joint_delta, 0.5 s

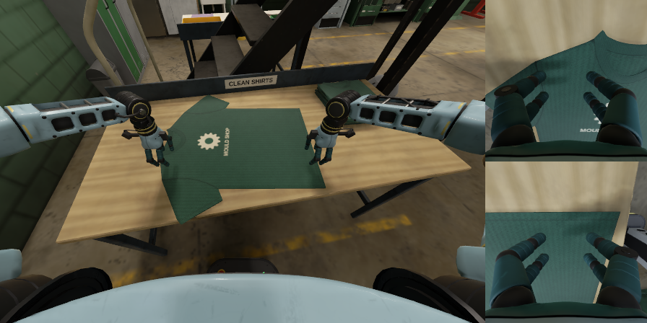R joints 103 49 -121 90 99 -69 -144, 514 -277 76, 0 0 -100, -100 -1 0, 57, tips 19 -37 131, 19 37 131, -19 37 131, -19 -37 131. L joints 105 53 -123 91 -81 69 35, 507 302 76, 0 0 -100, 100 1 0, 57, tips 19 37 131, 19 -37 131, -19 -37 131, -19 37 131. Torso joints 682. Base. Head 0 54. Camera 127 0 572, 58 0 -81, 0 -100 0

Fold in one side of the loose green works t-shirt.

R482496496493490516499501t500500500i500501500m500501500r500499500 L481495496491493482498501t500500500i500499500m500499500r500501500 B500500500 E499500
